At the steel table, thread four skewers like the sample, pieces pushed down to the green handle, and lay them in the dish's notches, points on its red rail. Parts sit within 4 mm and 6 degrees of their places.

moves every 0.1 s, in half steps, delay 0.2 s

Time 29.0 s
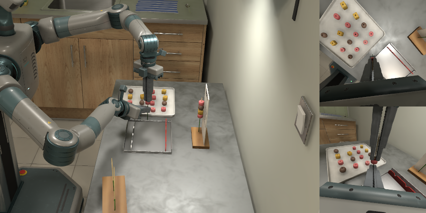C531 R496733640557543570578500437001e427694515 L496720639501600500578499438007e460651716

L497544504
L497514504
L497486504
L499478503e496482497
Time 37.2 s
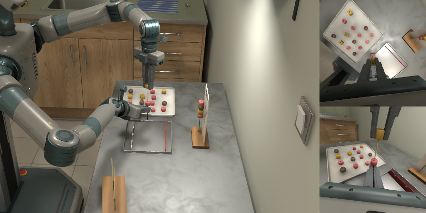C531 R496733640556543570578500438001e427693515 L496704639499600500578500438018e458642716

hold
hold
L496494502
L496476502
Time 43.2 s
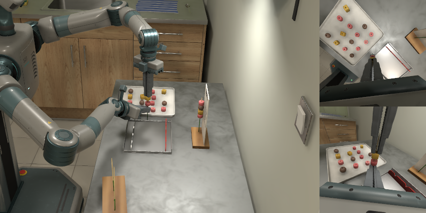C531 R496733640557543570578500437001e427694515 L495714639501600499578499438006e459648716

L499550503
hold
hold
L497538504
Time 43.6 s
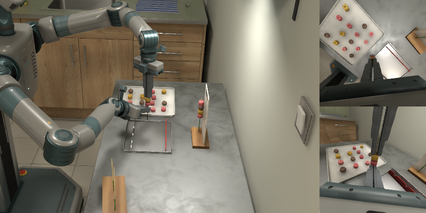C531 R496733640557543570578500437001e427693515 L496716639501600499578499438006e459648716

L497514504
L497488504
L499484503
L497482504
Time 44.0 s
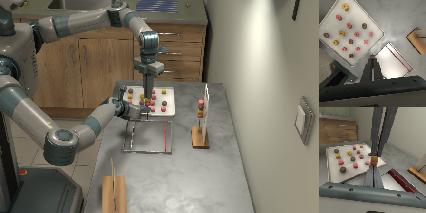C531 R496733640557543570578500437001e427693515 L496717639500600500578499438006e460649716

hold
hold
hold
hold
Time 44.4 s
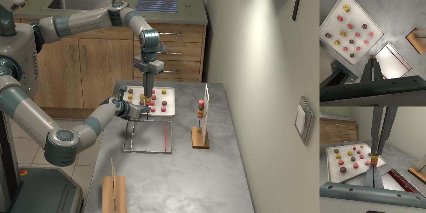C531 R496733640556544570578500438001e427693515 L496715639500600500578500438006e459648717

hold
hold
L499502503
Le500498496
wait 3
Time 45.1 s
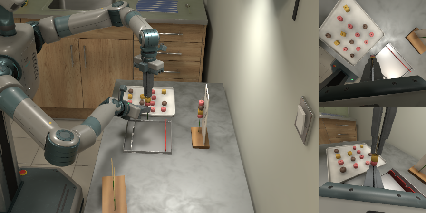C531 R496733640556544570578500438001e427693515 L496715639500600500578500438006e459647717

hold
L516496523500500500528
L527498545
L510514564
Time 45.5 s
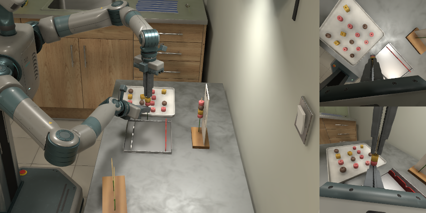C531 R496733640556544570578500438001e427693515 L496715639500600500578500438006e459647717

L476534568
L436554564
L410564557e490520579
L397568550e489522575
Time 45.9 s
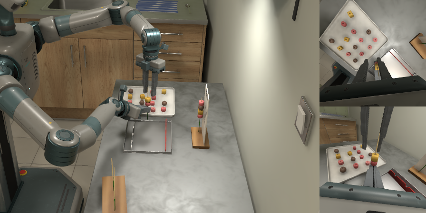C531 R496733640556544570578500438001e427693515 L496718649500600500578500438034e459648724

L396568546
L410558539
L428546530
L455526518
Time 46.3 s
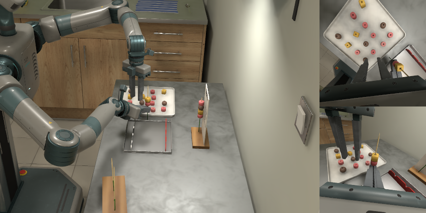C531 R496733640556544570578499438001e427693515 L480729657501600500578499438034e457651737

L478512509
hold
hold
hold
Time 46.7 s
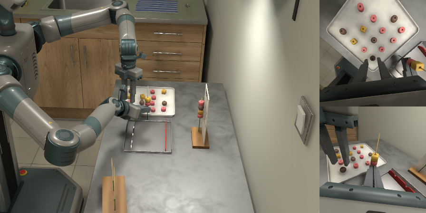C531 R496733640556544570578499438001e427693515 L473734660500600500578500438034e456654742

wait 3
L500498500
hold
hold
L498498501
hold
hold
L498522501
L498544501
L496562502
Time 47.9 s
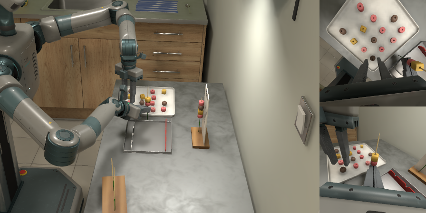C531 R496733640556544570578500438001e427693515 L473734660500600500578500438034e456654742

L496562502
L498542501
L498522501
hold
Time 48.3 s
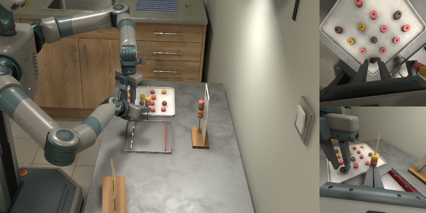C531 R496733640556544570578500438001e427693515 L473742660500600500578500438034e457659742

hold
hold
L498500501500500500487
hold
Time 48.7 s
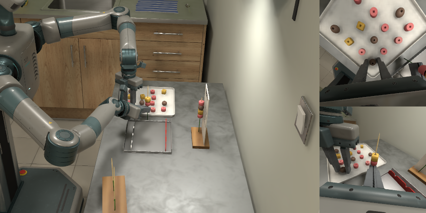C531 R496733640556544570578500438001e427693515 L473745660500600500578500438034e457661742

L498498501
hold
L498492501
L498470501
L502440499e495460498
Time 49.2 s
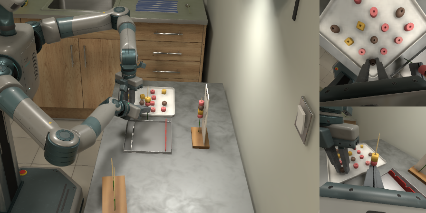C531 R496733640556544570578500438001e427693515 L473745660500600500578500438023e457661742

L512406492
L523382484
L537374472
L547374465
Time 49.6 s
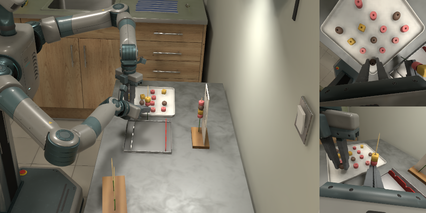C531 R496733640556544570578499438001e427693515 L474737659500600500578500438023e456656741

L554378460
L559380457
L564390454e500450428
L567406451
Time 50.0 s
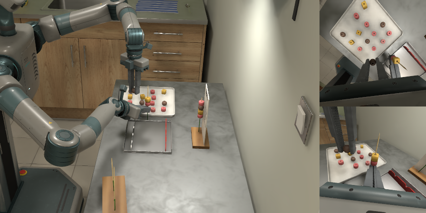C531 R496733640556544570578500438001e427693515 L481717654500600500578500438023e456646735

L567432451
L561460456
L544482471
hold
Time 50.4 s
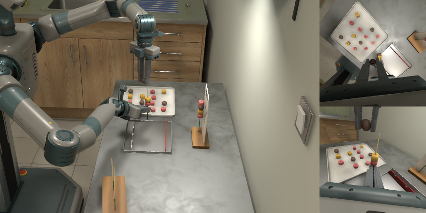C531 R496733640556543570578500438001e427693515 L492701646499600500578501438023e456639723

hold
hold
hold
L492498493499500498500
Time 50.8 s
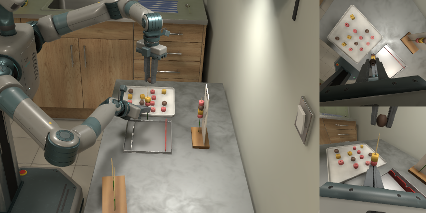C531 R496733640556543570578500438001e427693515 L498698642499600500578501438023e457639716

L486500485
L483502484
L487506488
L493516495
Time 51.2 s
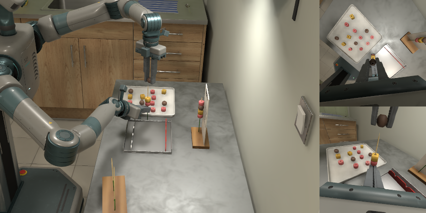C531 R496733640556543570578500438001e427693515 L497699641500600500578500438023e457639716

L495524498
L496530502
L496530502
hold
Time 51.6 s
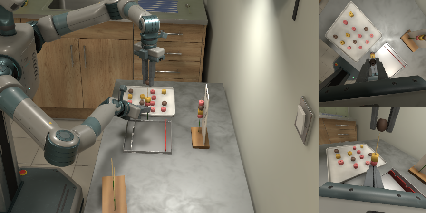C531 R496733640556543570578500438001e427693515 L496701639500600500578500438023e457640715

L498510501
hold
hold
L499502503500500500510
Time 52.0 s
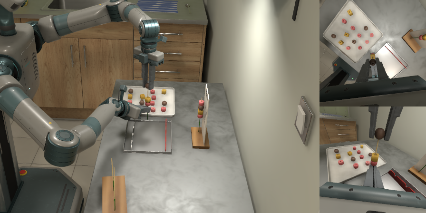C531 R496733640556543570578500438001e427693515 L495704639500600500578500438023e458642716

hold
hold
hold
L498484501
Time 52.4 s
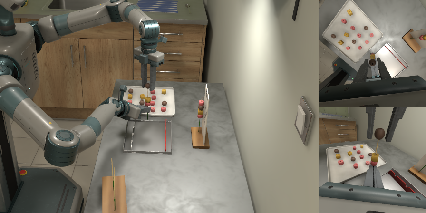C531 R496733640556543570578500438001e427693515 L496705639500600500578500438033e458642716

L498460501
L498450501e491472491
L497460504
hold
hold
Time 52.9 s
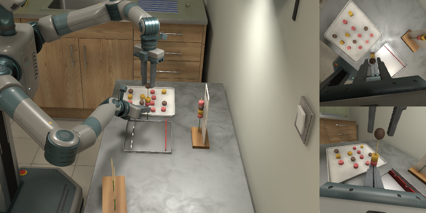C531 R496733640556544570578500438001e427693515 L496702639500600500578500438033e457640715

hold
hold
L498498501500500500476
hold
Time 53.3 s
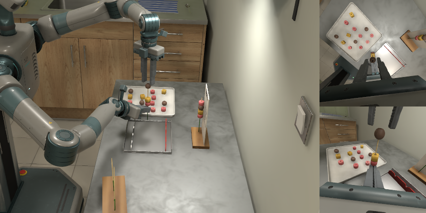C531 R496733640556544570578500438001e427693515 L496698639500600500578500438033e456638715

hold
hold
L496502502
L496514502
L499528503
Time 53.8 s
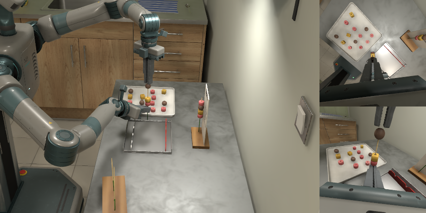C531 R496733640556543570578500438001e427693515 L496698639500600500578500438008e456638715

L499536503
L499542503
L499546503
L499550503
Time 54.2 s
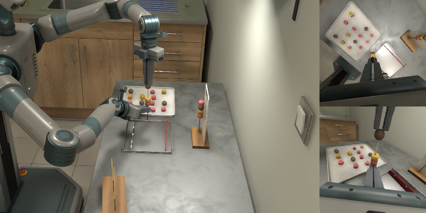C531 R496733640556543570578500437001e427693515 L495700639500600500578500438008e457639715

L501554502
L501556502
L499558503
L499558503
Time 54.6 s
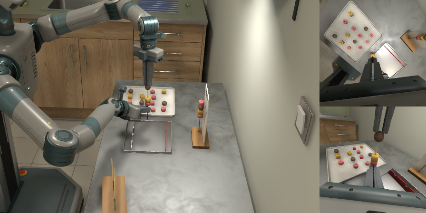C531 R496733640557543570578499437001e427694515 L495701639501600499578499438008e457640716

L499558503
L500560504
L500560504
L500560504
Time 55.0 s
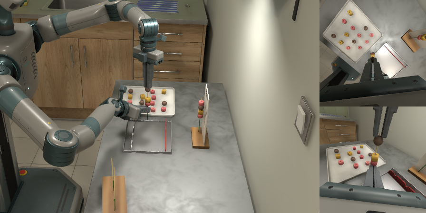C531 R496733640557543570578500437001e427694515 L495704639501600499579499438008e458641716

L499560503
L499560503
L499562503
L499562503
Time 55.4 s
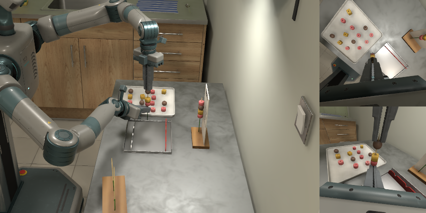C531 R496733640557543570578500437001e427694515 L495706639501600499578499438008e458643716

L497562504
L499562503
L499562503
L500560504
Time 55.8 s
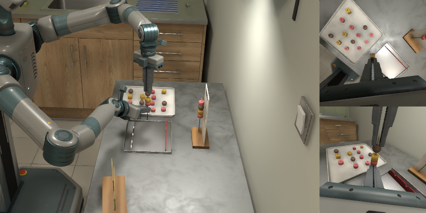C531 R496733640557543570578500437001e427694515 L495709639501600499578499438008e459645716

L500556504
L498546505
L497514504e500502500
L497486504e496484496
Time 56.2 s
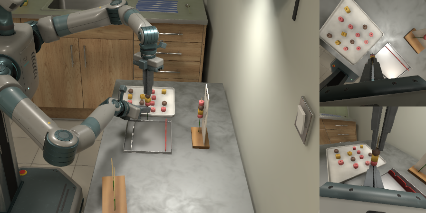C531 R496733640557543570578500437001e427694515 L495711639501600499578499438008e459646716

L499480503e496484496
hold
L495484503
hold
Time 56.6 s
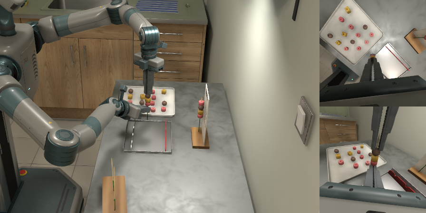C531 R496733640556544570578500438001e427693515 L496711639500600500578500438008e458644716

hold
hold
L516498523499500498524
L532502546
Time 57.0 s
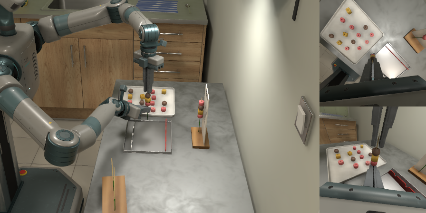C531 R496733640556544570578500438001e427693515 L495709639500600500578500438008e458643716

L540528565
L532562571
L517598565
L507614559e508566547
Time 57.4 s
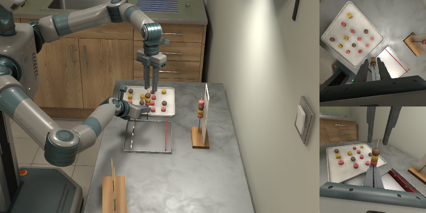C531 R496733640556544570578500438001e427693515 L499710645501600500578499438032e458644720

L499606547e506556538
L497586538
L496552522500500500500
hold
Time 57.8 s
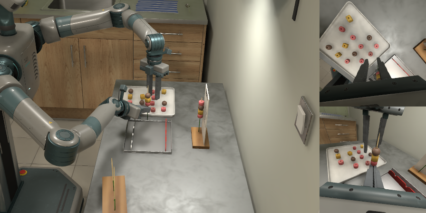C531 R496733640556544570578500438001e427693515 L502727655500600500578499438032e459654729

hold
hold
hold
hold
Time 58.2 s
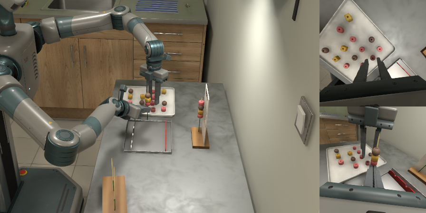C531 R496733640556544570578500438001e427693515 L501733657500600500578500438032e459657731

hold
L501522502
L501546502
L499564503
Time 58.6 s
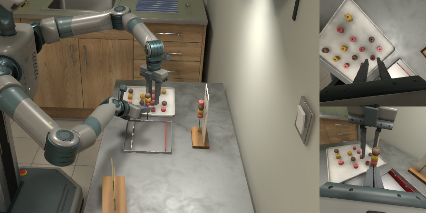C531 R496733640556544570578500438001e427693515 L501733657500600500578500438032e459657731

L499562503
L499542503
hold
hold
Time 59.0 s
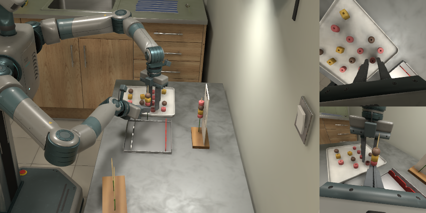C531 R496733640556544570578500438001e427693515 L502742657500600500578500438032e460663731

hold
hold
L498498501500500500488
hold
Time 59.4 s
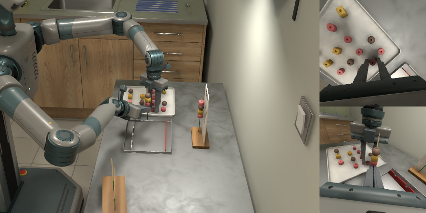C531 R496733640556544570578500438001e427693515 L502745657500600500578500438032e460664731

hold
hold
hold
hold
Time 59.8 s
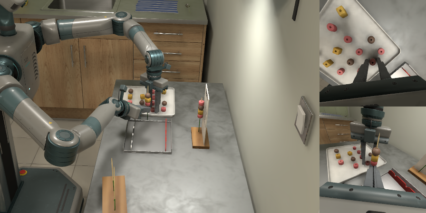C531 R496733640556544570578500438001e427693515 L502745657500600500578500438030e460664731

L498486501
L498462501
L497428499e496462497
L496400497e495446494
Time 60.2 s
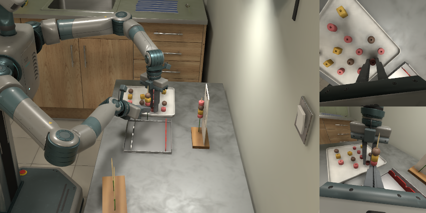C531 R496733640556544570578500438001e427693515 L502745657500600500578500438022e460664731

L495380494e492432488
L494374488
L494370483
L492372479
